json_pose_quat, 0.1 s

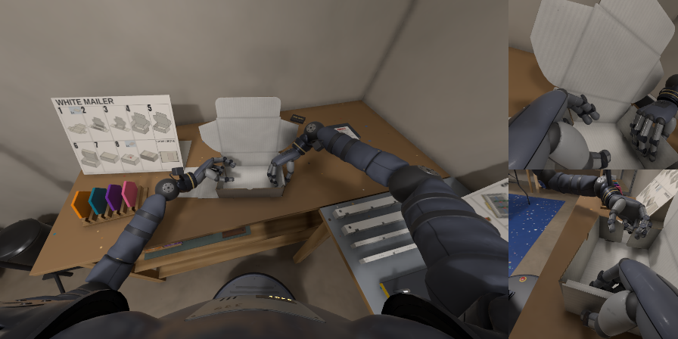R 490 -96 40, -50 3 -87, 0 100 4, 18, tips 15 30 124, 21 61 126, 4 65 126, -12 66 121, -27 64 109. L 514 92 75, 3 -94 -35, -99 1 -10, 46, tips 16 -16 125, 24 -77 125, 7 -77 125, -10 -41 65, -21 -39 58. Base. Head 1 52. Camera 124 1 586, 62 1 -79, 1 -100 0
{"right": {"position": [0.490, -0.096, 0.040], "rotation": [0.258, 0.008, -0.966, -0.020], "gripper": 0.018, "thumb": [0.015, 0.030, 0.124], "index": [0.021, 0.061, 0.126], "middle": [0.004, 0.065, 0.126], "ring": [-0.012, 0.066, 0.121], "little": [-0.027, 0.064, 0.109]}, "left": {"position": [0.514, 0.092, 0.075], "rotation": [0.375, 0.556, -0.604, 0.431], "gripper": 0.046, "thumb": [0.016, -0.016, 0.125], "index": [0.024, -0.077, 0.125], "middle": [0.007, -0.077, 0.125], "ring": [-0.010, -0.041, 0.065], "little": [-0.021, -0.039, 0.058]}, "base": [0.000, 0.000, 0.000], "head": [0.010, 0.906]}

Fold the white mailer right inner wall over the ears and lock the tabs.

{"right": {"position": [0.491, -0.097, 0.040], "rotation": [0.260, 0.007, -0.965, -0.020], "gripper": 0.012, "thumb": [0.015, 0.037, 0.122], "index": [0.021, 0.057, 0.124], "middle": [0.004, 0.063, 0.125], "ring": [-0.012, 0.065, 0.121], "little": [-0.027, 0.063, 0.109]}, "left": {"position": [0.514, 0.092, 0.072], "rotation": [0.379, 0.556, -0.602, 0.429], "gripper": 0.047, "thumb": [0.015, -0.015, 0.124], "middle": [0.006, -0.077, 0.125]}}
